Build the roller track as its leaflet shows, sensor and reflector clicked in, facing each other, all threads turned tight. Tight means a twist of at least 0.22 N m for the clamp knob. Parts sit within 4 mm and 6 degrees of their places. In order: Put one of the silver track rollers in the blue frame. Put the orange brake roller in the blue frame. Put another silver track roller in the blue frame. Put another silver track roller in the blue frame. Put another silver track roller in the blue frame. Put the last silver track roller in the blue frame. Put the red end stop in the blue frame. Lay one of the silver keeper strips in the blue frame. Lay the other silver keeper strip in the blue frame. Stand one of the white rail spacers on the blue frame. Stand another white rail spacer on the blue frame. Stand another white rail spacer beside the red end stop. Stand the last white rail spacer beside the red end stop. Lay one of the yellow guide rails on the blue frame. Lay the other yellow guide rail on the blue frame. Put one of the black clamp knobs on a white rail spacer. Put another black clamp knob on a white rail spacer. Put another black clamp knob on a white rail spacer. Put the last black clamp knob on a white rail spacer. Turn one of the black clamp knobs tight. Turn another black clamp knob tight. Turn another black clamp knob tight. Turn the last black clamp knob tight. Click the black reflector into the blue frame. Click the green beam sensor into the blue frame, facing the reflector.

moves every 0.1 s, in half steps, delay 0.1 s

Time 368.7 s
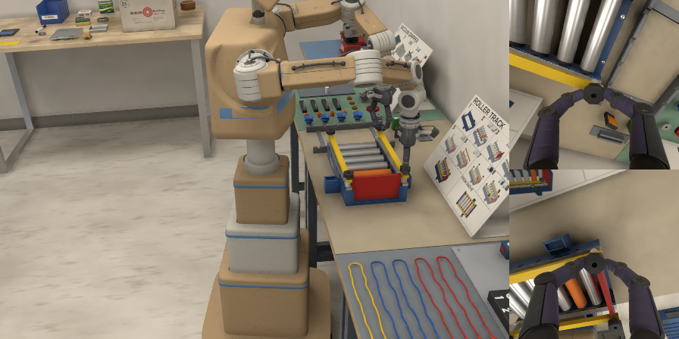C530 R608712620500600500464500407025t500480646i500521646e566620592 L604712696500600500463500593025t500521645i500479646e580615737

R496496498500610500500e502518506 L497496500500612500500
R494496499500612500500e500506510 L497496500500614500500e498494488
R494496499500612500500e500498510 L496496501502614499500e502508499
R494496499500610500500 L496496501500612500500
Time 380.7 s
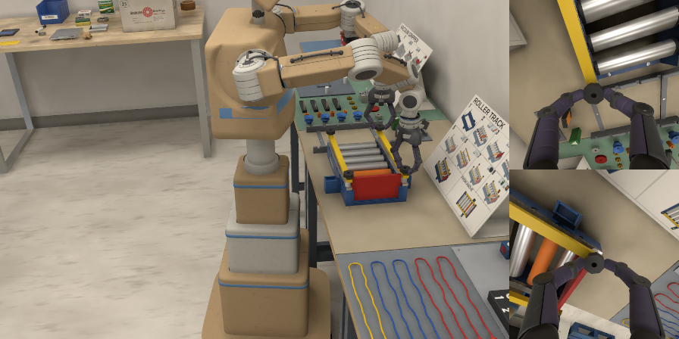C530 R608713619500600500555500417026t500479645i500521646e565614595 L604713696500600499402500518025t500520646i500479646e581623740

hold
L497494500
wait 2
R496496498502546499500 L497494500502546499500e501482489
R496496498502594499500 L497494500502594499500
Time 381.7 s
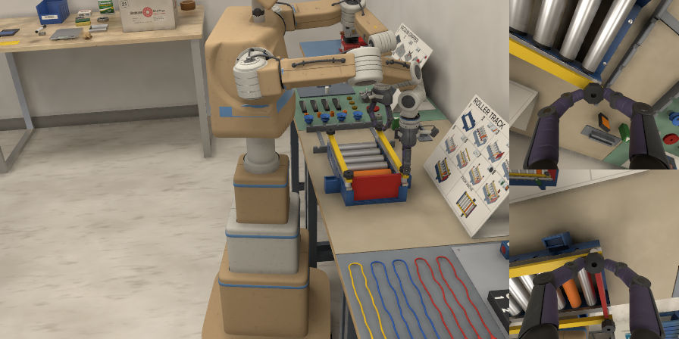C530 R608712620500600500472500404026t500479645i500521646e566618593 L604713696500600500451500587025t500520646i500479646e581618739

R496496498500610500500 L496494498500614500500
R494496499500610500500 L496494498500614500500
R494496499500612500500e501510507 L496496498500614500500e496476480
R494496499502612499500e501502507 L496494498500614500500e496488485
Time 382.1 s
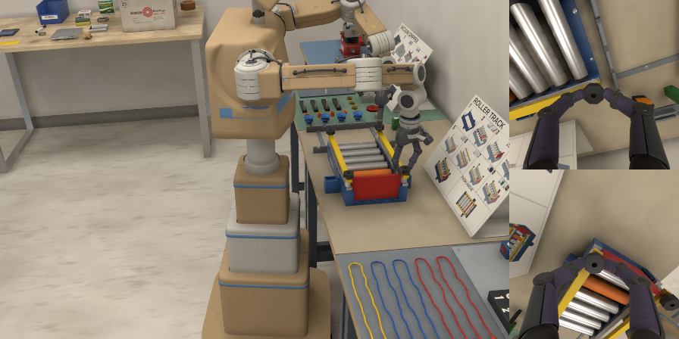C530 R608713620500600500410500456026t500479645i500521646e566623592 L604713696500600500534500594025t500520646i500479646e580614737

R494496499500612500500e500502510 L496494498502614499500
R494498499500610500500e500502510 L494496499500614500500e501502494
R494496499500608500500e501502507 L494494499500612500500e503508497
R494496499500610500500e500504510 L494494499500612500500
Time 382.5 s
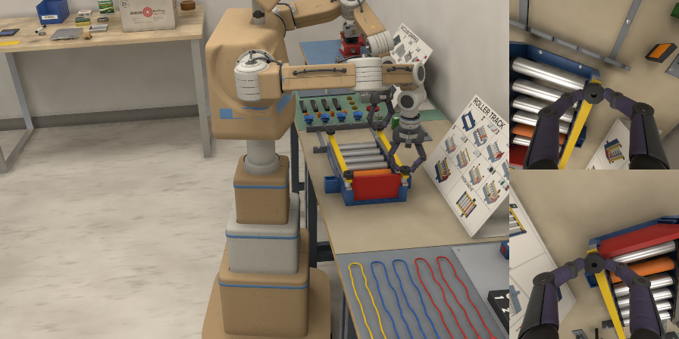C530 R608713619500600500407500538026t500479645i500521646e566623592 L604713696500600500594500535025t500521646i500479646e580611735

R494496499500612500500e501504507 L496496501500614500500e502502496
R494496499502612499500e501504507 L496496501500614500500e500510500
R494496499502612499500e501502504 L496494501500614500500
R494498499500608500500e500502510 L496494501502612499500e501502494
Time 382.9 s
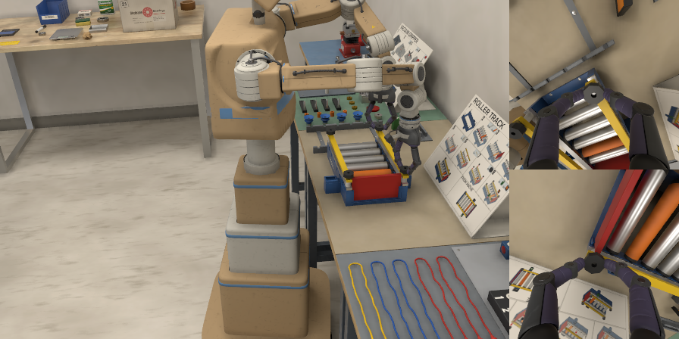C530 R608713619500600500468500595026t500479645i500521646e566623592 L604713696500600500587500451025t500521646i500479646e580611735

R494498499500608500500 L496496501502612499500e501512502
R496496501500610500500e500508510 L496494501500612500500
R497496500500612500500e500498510 L496496501500614500500e502500496
R496496498502610499500e498498507 L496496501500612500500e500506500
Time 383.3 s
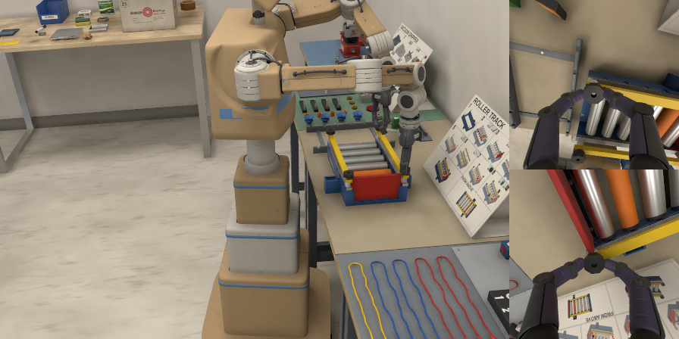C530 R608713619500600500548500588026t500479645i500521646e566624592 L604713696500600500520500402025t500520646i500479646e580611735

R494498499502610499500e501502507 L497496503500612500500e499504498
R497496500500610500500t500517494i500475490e500504510 L496494501500614500500t500482493i500526489e503508500
R497496500500610500500t500506498i500491497e500504513 L497494500500612500500t500494498i500509497
R494498499500602500500t500499500i500501500 L498496501500604500500t500501500i500499500
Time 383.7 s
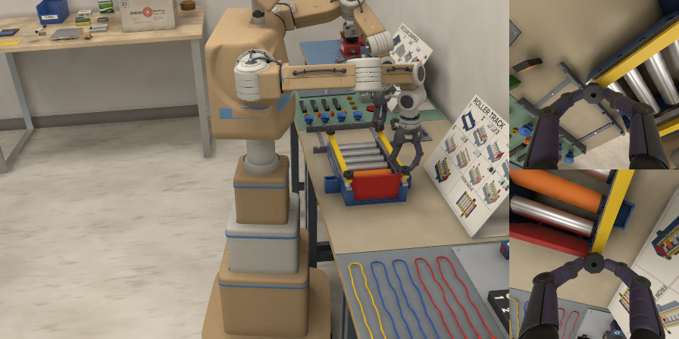C530 R608713619500600500597500523026t500478645i500521646e566624592 L604713696500600500439500421025t500520646i500479646e580612735

R494498499502564499500t500497500i500503500 L498496501500566500500t500503500i500497500
R496498498502522499500t500496500i500503500 L497496500500522500500t500505500i500496500
Lt500506500i500495500
Rt500499500 Lt500504500i500497500
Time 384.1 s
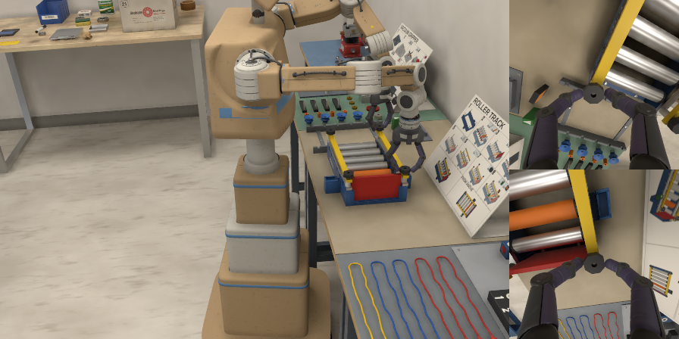C530 R608713619500600500599500484033t500475645i500525646e566625592 L604713696500600500413500451033t500525646i500475647e579609734

Rt500499500i500502500
hold
R496496501500474500500t500499500 L498496501500474500500
R496496501500430500500t500499500 L498496501500428500500
R497496500500398500500i500501500 L497498500500396500500
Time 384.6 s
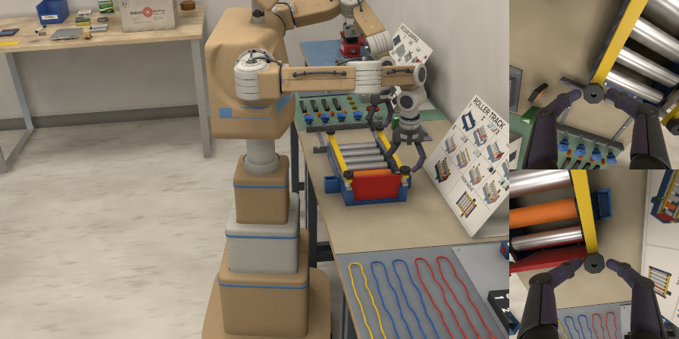C530 R608713619500600500600500491037t500473645i500526646e566625592 L604712696500600500417500445039t500528646i500473647e579610734

R497496500500390500500e500476513 L496498501500390500500
R496496501500388500500 L497498500500388500500
R494496499499390498500 L497498500500386500500
R496496498499390498500 L497496500502386499500
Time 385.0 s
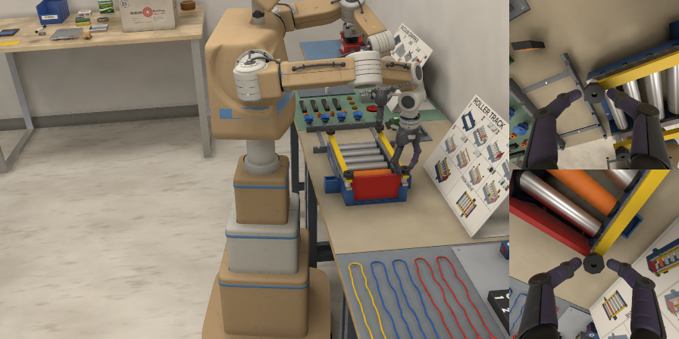C530 R608713620500600500576500565038t500473646i500527646e566620593 L604713696500600500483500402039t500528646i500473647e580615737

R496496498500392500500 L496496501502388499500
R496498498500392500500e501500504 L497498500500388500500
R497496500500388500500e502508506 L497498500500386500500e500508500
R497498500500388500500e501506507 L496498498500386500500
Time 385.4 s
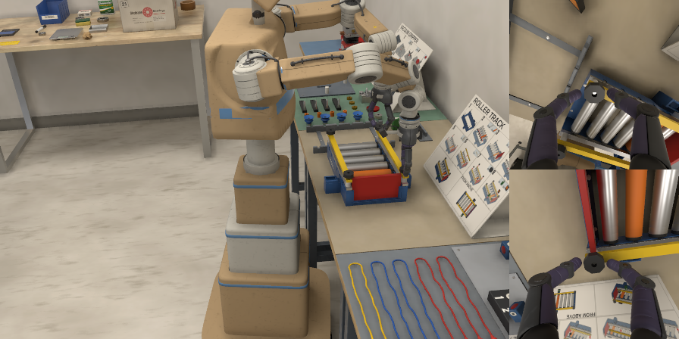C530 R608713620500600500502500600038t500473646i500527646e565617593 L604712696500600500564500423039t500528646i500473647e581620739

R497496500500390500500e501506507 L496498498500388500500e501502494
R496496498499390498500e501506507 L497498500500388500500e498498494
R496498498499388498500e501504507 L497496500500388500500e499498496
R497496500500390500500e501504507 L497496500500388500500e501500494
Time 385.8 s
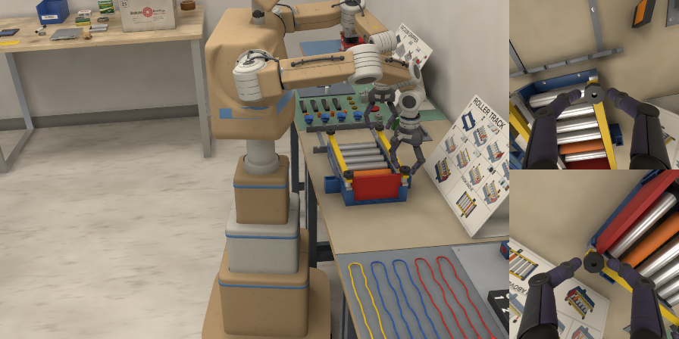C530 R608713619500600500426500567038t500473646i500527646e565617593 L604713696500600500600500499039t500528646i500473647e581620739

R496496501500388500500e501504507 L497496500500386500500e499500493
R494498499499390498500e501502507 L497496500500388500500e498500494
R496498498499392498500e501506504 L497498500500388500500
R496496498500390500500e501506504 L497498500500386500500e500504497
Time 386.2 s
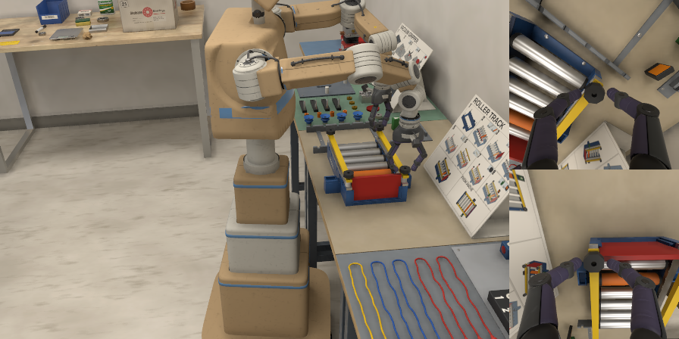C530 R608713620500600500401500490038t500473646i500527646e565617594 L604712696500600500567500574039t500528646i500473647e581619739

R497496500500388500500e501506507 L496498501500386500500e498502494
R497498500500386500500e501504507 L496496501500386500500e501498494
R497498500500388500500e501504507 L497496500500386500500e502500496
R496496498499390498500e501504504 L497498500500386500500e499502496
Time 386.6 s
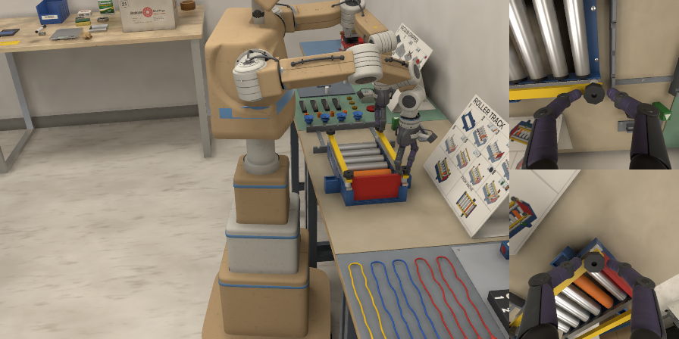C530 R608713620500600500442500419038t500473646i500527646e565617594 L604712696500600500487500599039t500528646i500473647e581620739

R496496498499388498500e501504504 L497498500500384500500e500500497
R496496498500388500500t500504500i500491500 L497496500500386500500t500495500i500505500e500502497
R497498500500390500500 L497496500500388500500
R496498501500414500500i500496500 L497496500500412500500t500495500i500505500
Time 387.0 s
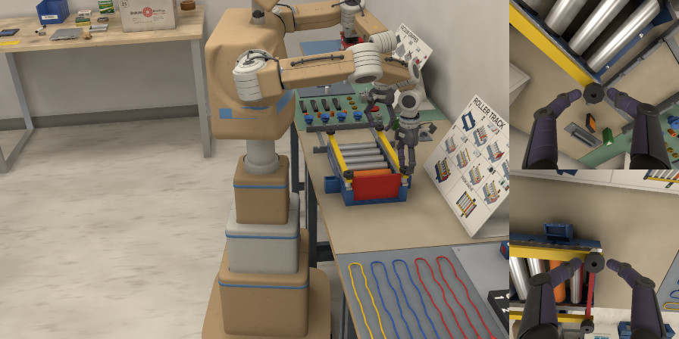C530 R608712619500600500522500402036t500473646i500526646e565616594 L604713696500600500416500555037t500527646i500473647e581620739

R496496501500460500500t500499500 L497498500500458500500t500495500i500505500
Rt500508498i500486495 Lt500499500i500501500
Rt500517494i500473489 Lt500492497i500514495
Ri500473489 Lt500483493i500527489
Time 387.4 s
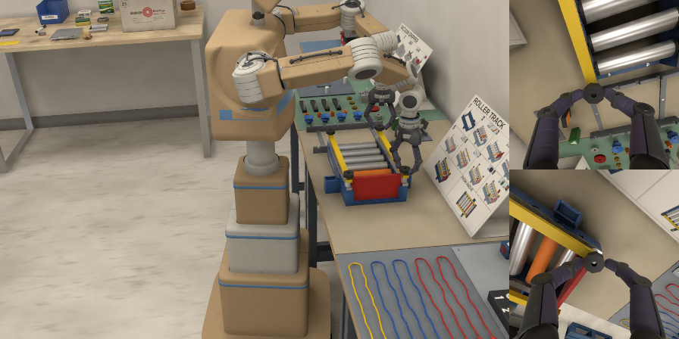C530 R608712619500600500557499418030t500476645i500523647e565614595 L604712696500600500401500517029t500522646i500477647e581622739

R497496500500524500500t500516494i500473488 Lt500477490i500534483
R497496500500566500500t500517494i500472488
R496496501502596499500e504534489 L496496501500524500500t500477490i500534484
R496496501502606499500t500519492i500469486 L497496503500568500500
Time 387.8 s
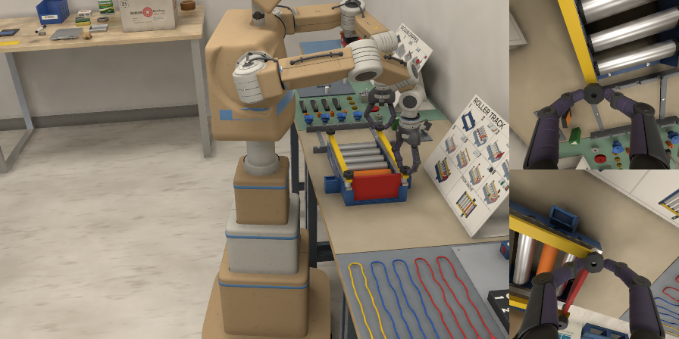C530 R608713619500600500537500407027t500478645i500521646e565615594 L604713696500600500402500517025t500521645i500479646e581622739

R497496500500608500500t500520491i500467484 L497496500500598500500
R497496500500608500500 L497496500500606500500
R497496500500606500500 L498496501500604500500e498476488
R497496500500608500500 L497496500500608500500
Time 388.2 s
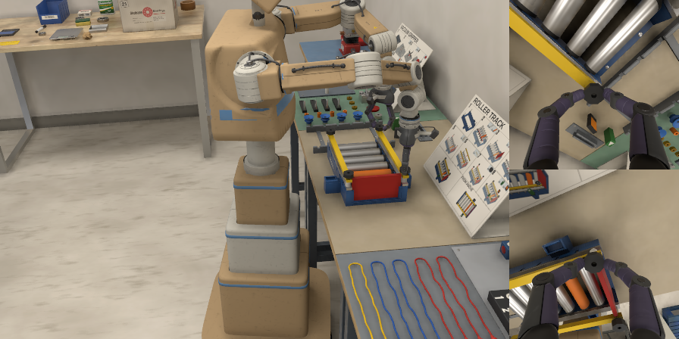C530 R608713619500600500460500409026t500478645i500521646e566621592 L604713696500600500431500572025t500521645i500479646e581620739

R496496498500604500500e501508507 L497496500500606500500
R496496498500606500500 L497496500500608500500
R496496498500606500500e501500507 L497496500500606500500
R496496498500606500500 L497496500500606500500
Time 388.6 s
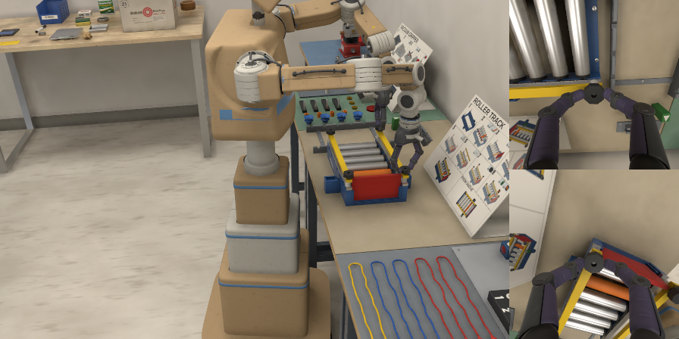C530 R608713620500600500406500467026t500478645i500521646e566624592 L604713696500600500506500600025t500521645i500479646e580614737

R496496498500604500500e499500508 L497496500500606500500
R496496498500606500500 L497496500500606500500e499494493
R496496498500606500500e499500506 L497496500500606500500e503508500
R496496498500604500500e501498507 L497496500500606500500
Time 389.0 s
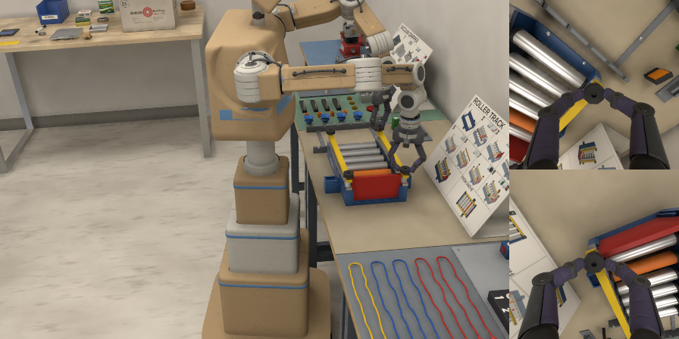C530 R608713620500600500411500546026t500478645i500521646e566624592 L604713696500600500577500564025t500521645i500479646e580611735

R496496498500606500500e499502506 L496496498500606500500e501500494
R496496498500608500500e501502504 L496496498500606500500e503504497
R494496499500596500500 L496496498500596500500
R494496499499572498500e499502506 L494496499499572498500e501500494
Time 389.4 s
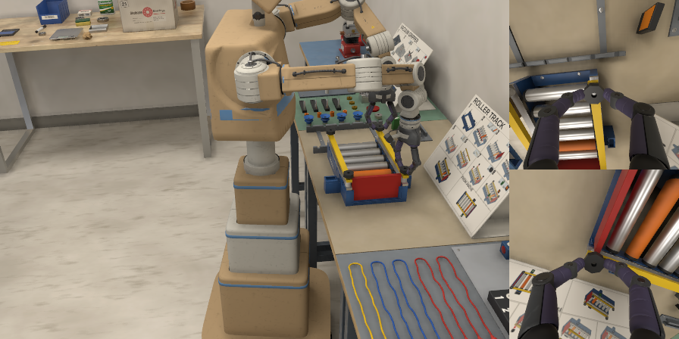C530 R608713620500600500471500596026t500478645i500521646e566624592 L604713696500600500599500489025t500521645i500479646e580612735

R494496499500558500500 L494496499499556498500e501508502
R494496499500554500500e502502509 L496496501500552500500
R494496499500552500500 L496496498500552500500
R494496499500552500500e501502507 L496496498500550500500e503508497
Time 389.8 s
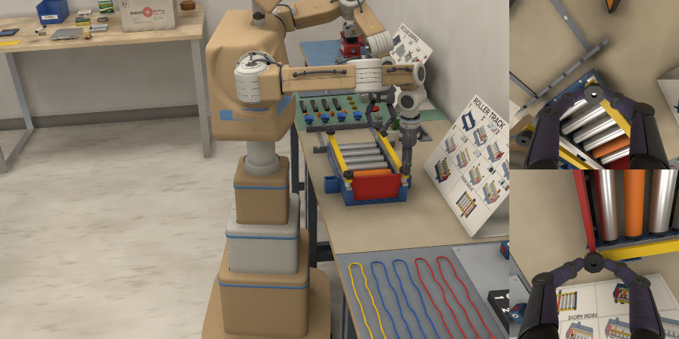C530 R608713620500600500520500598026t500478645i500521646e566624592 L604713696500600500583500444025t500521645i500480646e579611735

R494496499500554500500 L496496501500550500500
R494496499500554500500e502502509 L496496501500552500500
R494496499500552500500 L494496499500552500500e501504494
R494496499500554500500e499498506 L494496499500552500500e504512499
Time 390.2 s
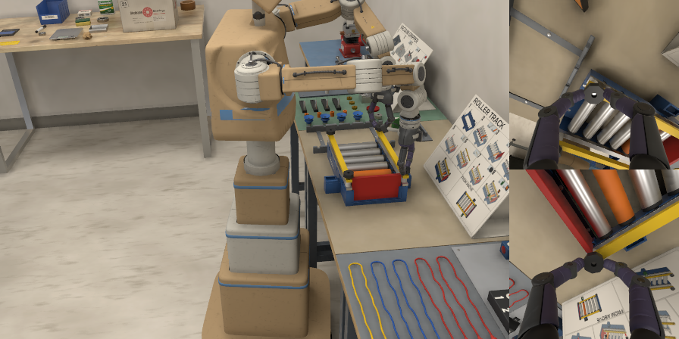C530 R608713620500600500557500582026t500478645i500521646e566624592 L604713696500600500555500417025t500521645i500479646e579611735

R494496499500554500500 L496496501500550500500
R494496499500554500500e499502508 L496496501500552500500
R494496499502554499500 L494496499500552500500e502508499
R494496499500554500500 L496496501500550500500
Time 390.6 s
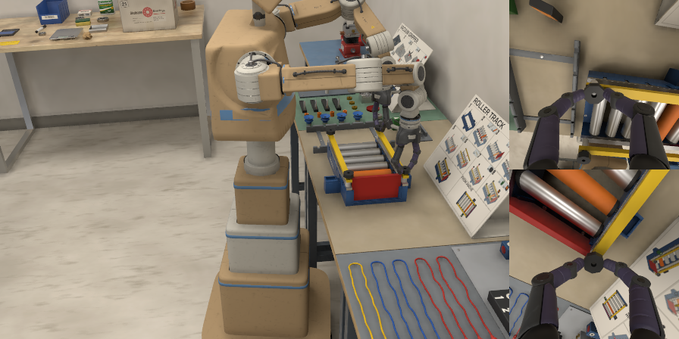C530 R608713619500600500585500553026t500478645i500521646e566624592 L604713696500600500519500402025t500521645i500479646e579611735

R494496499500546500500 L496496501500544500500
R494496499500532500500e500500510 L496496501500530500500
R494496499500522500500 L496496501500520500500
R494496502500520500500 L496496501500518500500
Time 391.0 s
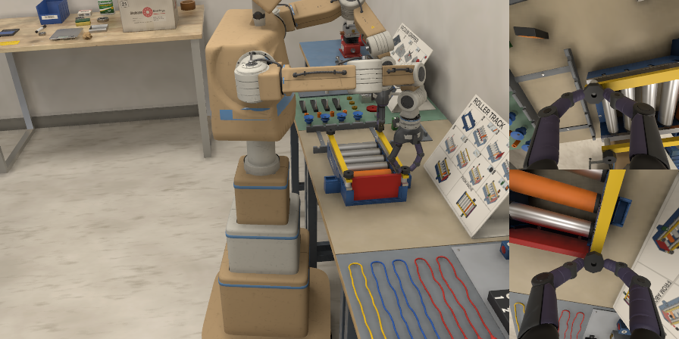C530 R609713619500600500597500523027t500478645i500521646e566624592 L604713696500600500488500401025t500521645i500479646e580611735

R494496505500520500500 L496496501500518500500e502510499
R494496505502518499500 L496496501500518500500
R494496505502518499500 L496496501500518500500
R494496505500518500500 L496496501500518500500
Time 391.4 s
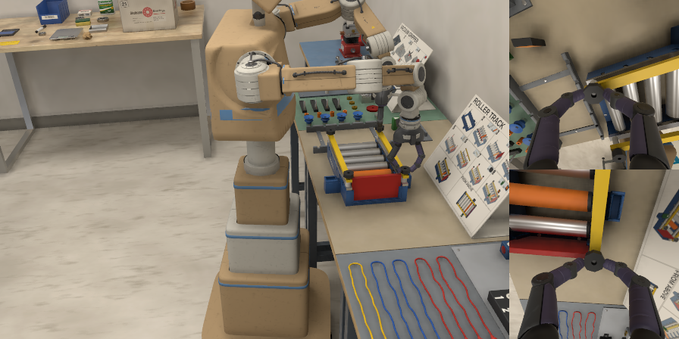C530 R608713619500600500600500509026t500478645i500520646e566624591 L604713696500600500475500403025t500521645i500479646e580612735

R495496507501518502500 L496496501500518500500
R495496507501518502500 L496496501500518500500
R495496504500518500500 L496496501497518500500
R495496504500518500500 L496496501497520500500
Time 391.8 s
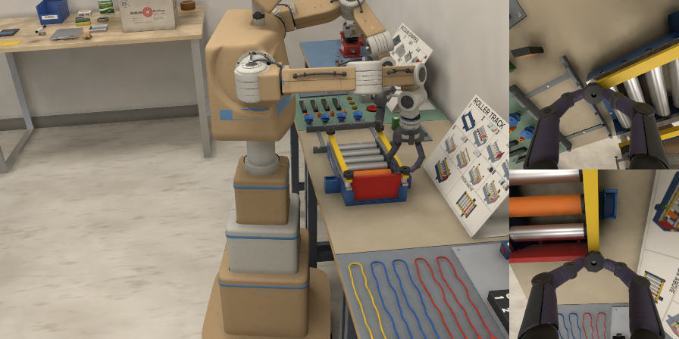C530 R608713619500600500600500496026t500478645i500520646e566625592 L604713696500600501463501407025t500521645i500479646e579611734

R494496502500514500500 L497496500500520500500e502508499
R494496499500498500500 L497496500500498500500e501504494
hold
hold
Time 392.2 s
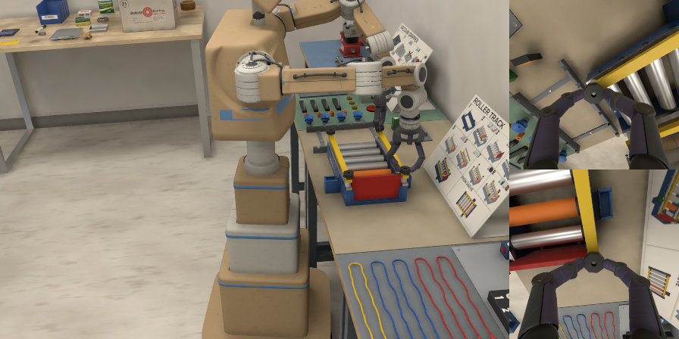C530 R608713619500600500599500489025t500478644i500520646e566626592 L604713696500600500457500410025t500521645i500479646e579611735

hold
hold
R494496499500510500500
R494496499500522500500e499498508
R494496499500526500500
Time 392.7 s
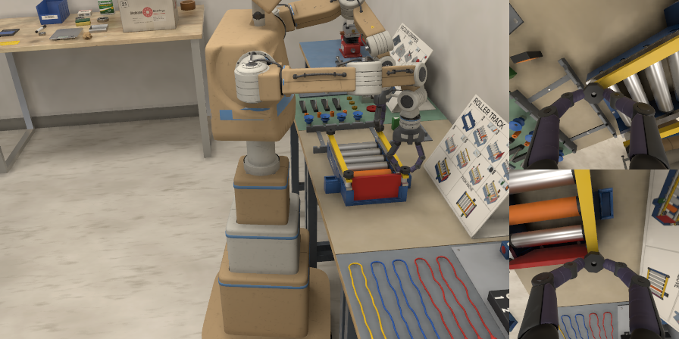C530 R608713619500600500599500488025t500478644i500520646e566626592 L604713696500600500458500409025t500521645i500479646e579611735

R494496499500524500500
R496496498500518500500
R496496498500494500500 L497496500500500500500
hold
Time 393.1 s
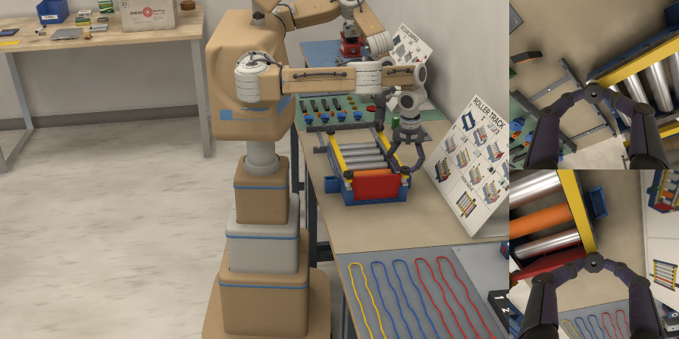C530 R608713619500600500596500473025t500478644i500520646e566625592 L604713696500600500458500409025t500521645i500479646e579611735

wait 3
Rt500511496i500482493 Lt500487496i500520493
Rt500501500i500498500 Lt500499500i500502500
Rt500498500i500502500 Lt500502500i500498500
Rt500496500i500504500 Lt500504500i500496500
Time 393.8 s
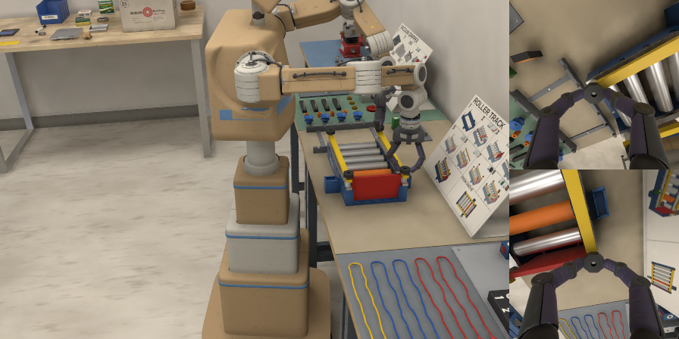C530 R608713619500600500598500478028t500477645i500521646e566625592 L604713696500600500458500409027t500522646i500478647e579611735

L497498500t500506500i500494500
Lt500506500i500494500
Ri500504500 Lt500503500i500496500
Rt500498501 Lt500501500i500499500
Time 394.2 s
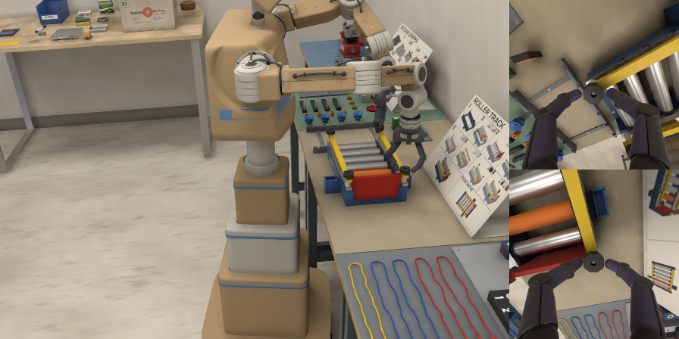C530 R608713619500600500597500478034t500474645i500524646e566625592 L604713696500600500458500409040t500528646i500472647e579611735

hold
Rt500498501i500502500
hold
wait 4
R494478499 L497478500
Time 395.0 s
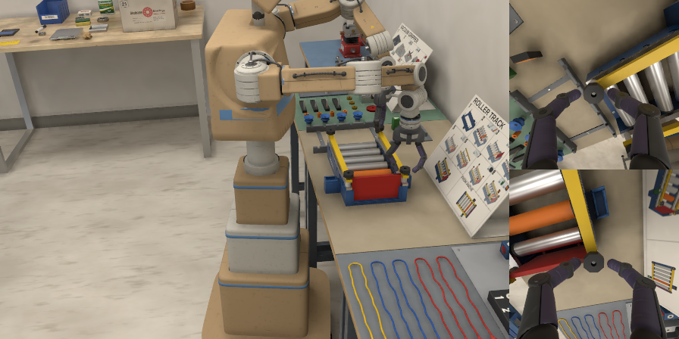C530 R608713619500600500597500478040t500471646i500528646e566625592 L604713696500600500458500409040t500529646i500472647e579611735

R493454498500496500500e500466497 L497456503500498500500t500503500i500497500
R487430490500486500500e495440484 L496432508500488500500
R476418476500474500500e486422467 L497418518500474500500
R458440454500452500500e479434439 L496436537500452500500
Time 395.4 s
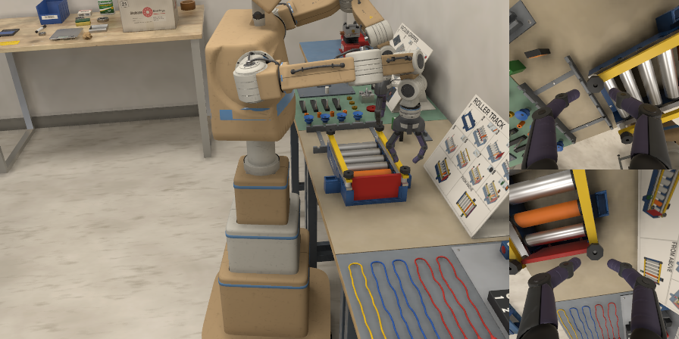C530 R607701618500600500599500485040t500471646i500528646e565617589 L604702697500600499464499407045t500531646i500469647e578605737

R442470434500428500500e473454419 L497464554501428502500
R430488420500412503500 L499484565501408502500
R427496415500404503500 L499494572501400502500
R425498417500404503500 L499498575501398502500
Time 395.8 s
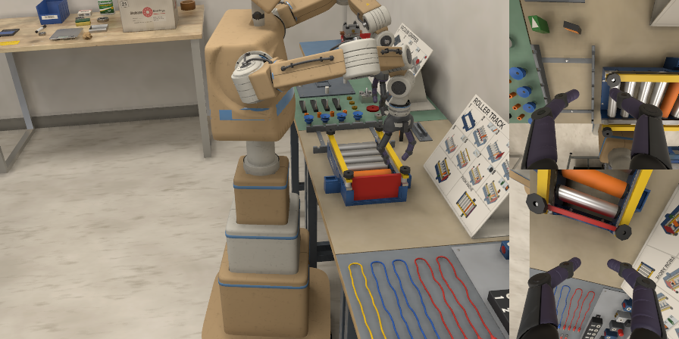C530 R595695603501600500592499539040t500471646i500528646e559605572 L604695709500600499521499402046t500532646i500469647e575601749

R425498414498402501500 L497498577500396500500
R428498417498406501500 L497498577500396500500
R431498424500414503500 L498498574501398502500e482510548
R442500434500424503500 L499498575503396500500
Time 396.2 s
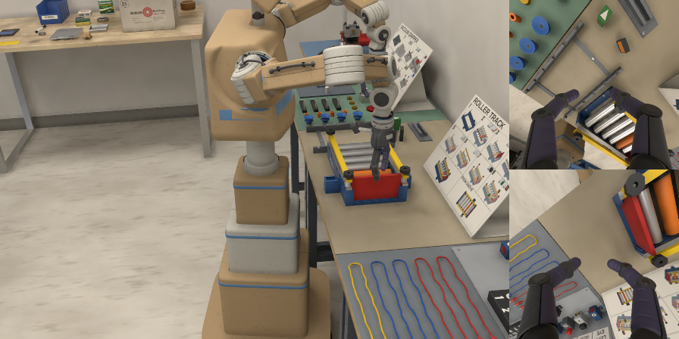C530 R579696585501600500543499590040t500471646i500528646e546602552 L604695726500600499584499446046t500532646i500469647e572605764

R455500447498440501500 L499498575503398500500
R468498464498460501500 L500498577500396500500
R481496482498478501500 L499498575500398500500e476498534
R488498492498488501500 L497498577501396502500
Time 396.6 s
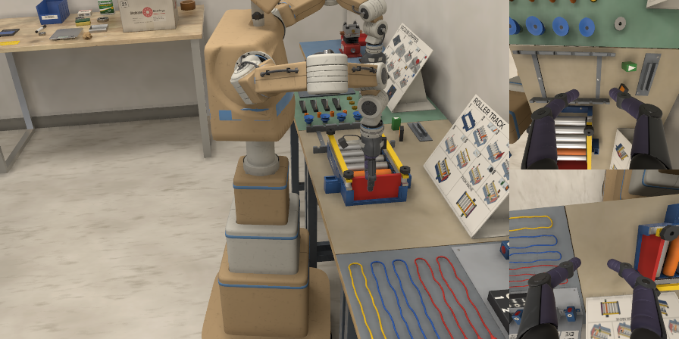C530 R571696575501600501505499600040t500471646i500528646e536603541 L604695743500600499598500521046t500532646i500469647e566608775

L499496575500394500500
L498498574502398499500
L499498575503398500500
L498498568501406502500e485506517
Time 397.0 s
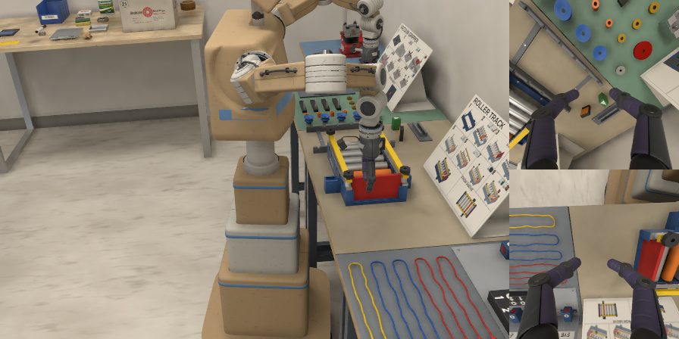C530 R570696575500600500501500600040t500471646i500528646e535603541 L604695760500600500553500585046t500532646i500469647e560609784

L498500558500418500500e486494511
L498514545502438499500
L498530530502458499500
L497534515502476499500
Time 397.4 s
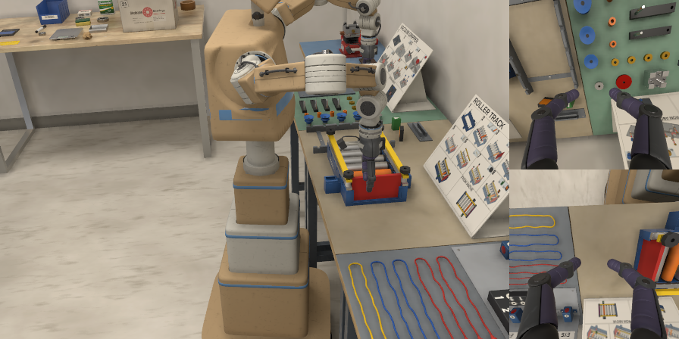C530 R570696575500600500502500600040t500471646i500528646e535603541 L604698771500600500499500600046t500532646i500469647e556611788

L497528505
L497514500500498500500
hold
hold
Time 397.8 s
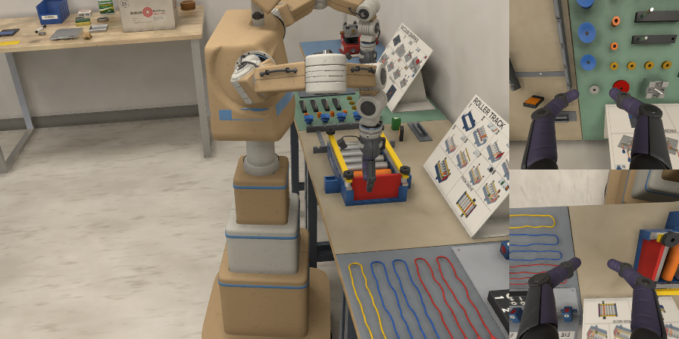C530 R570696575500600500502500600040t500471646i500528646e535603541 L604703773500600500492500600046t500532646i500469647e556614788

hold
hold
B501498495
B502494482
B504488465
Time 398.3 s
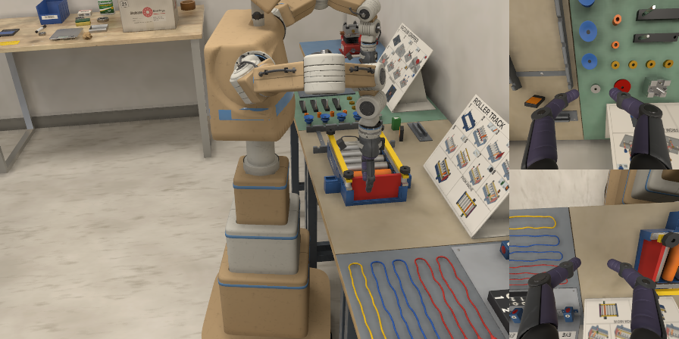C530 R569695573500600500503500600040t500471646i500528646e534603540 L606703771500600499493501600046t500532646i500469647e557614788

B505483451
B506480442
B507479441
B506481446
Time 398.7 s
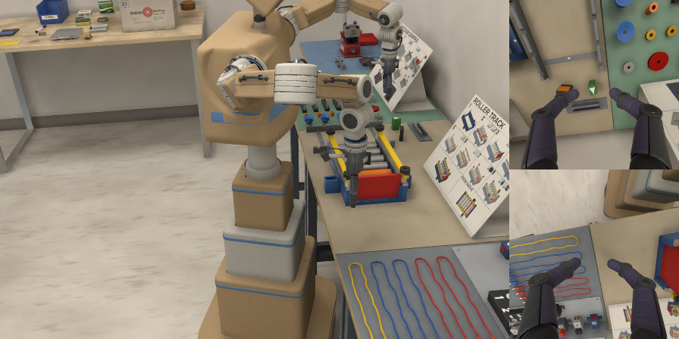C530 R555696554500600500518500598040t500471646i500528646e517603528 L622703744500600500509500600046t500532646i500469647e575614770

B505484456
B503491474
hold
hold
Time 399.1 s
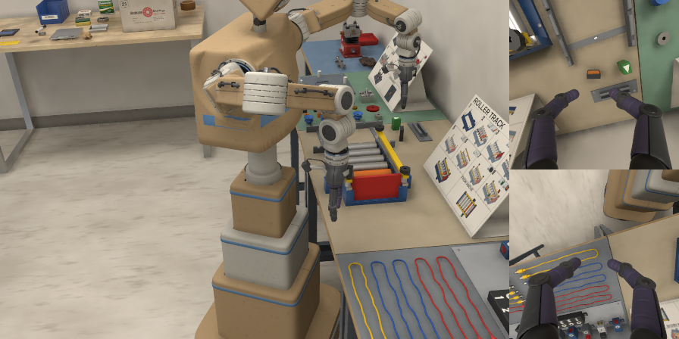C530 R543696542500600500529500596040t500471646i500528646e501603520 L631703723500600500519500598046t500532646i500469647e589614753

hold
hold
hold
hold
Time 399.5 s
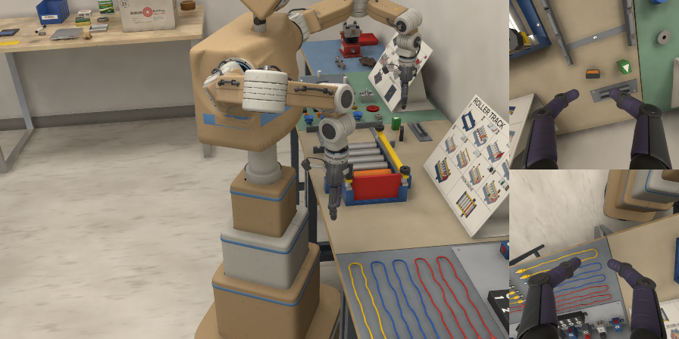C530 R544696543500600500529500596040t500471646i500528646e501603520 L631703724500600500519500598046t500532646i500469647e589614752

hold
hold
L497510500
L499526498
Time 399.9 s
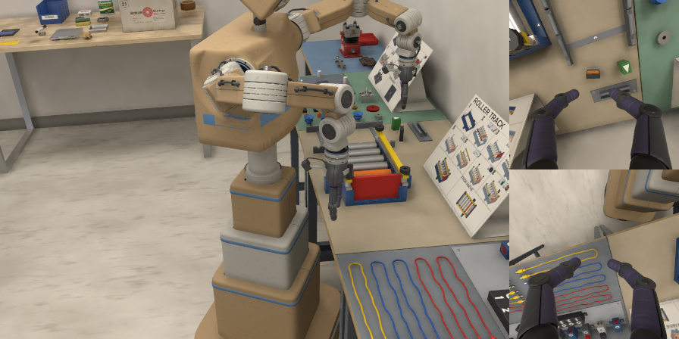C530 R544696543500600500529500596040t500471646i500528646e501603520 L631703724500600500519500598046t500532646i500469647e589614752

L500540497
L499548496500502500500
L497540497
L496524498
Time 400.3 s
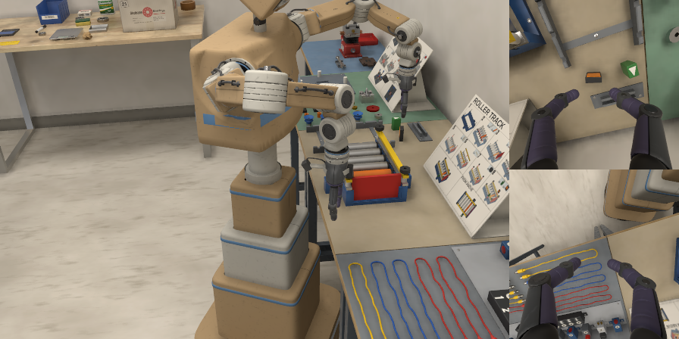C530 R544696543500600500529500596040t500471646i500528646e501603520 L631713724499600500520500598046t500532646i500469647e591618751

L497508500
hold
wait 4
L499498498
hold
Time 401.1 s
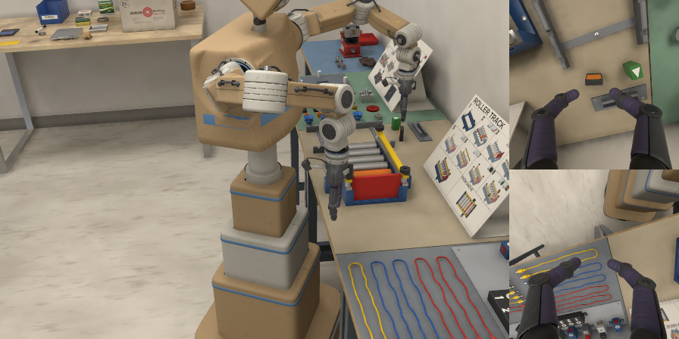C530 R544696543500600500529500596040t500471646i500528646e501603520 L631716724500600500520500598046t500532646i500469647e591620750

hold
hold
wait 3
L497508500
L496524501
